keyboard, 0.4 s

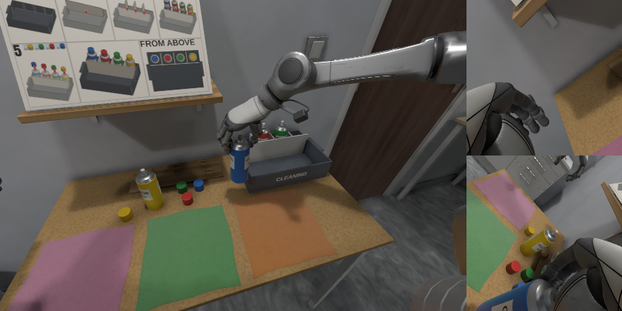R 20 313 444, -4 96 26, -99 0 -17, 49, tips 13 18 134, 26 84 135, 6 82 136, -12 76 132. L -496 298 230, -12 99 -6, 40 -1 -92, 69, tips 12 -8 134, 25 -93 135, 6 -93 135, -11 -94 131. Base. Head -15 38. Camera 547, 0 62 79, 100 0 0

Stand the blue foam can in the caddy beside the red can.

R> d35 r20 w32 q1 x15 thumb -1 1 0
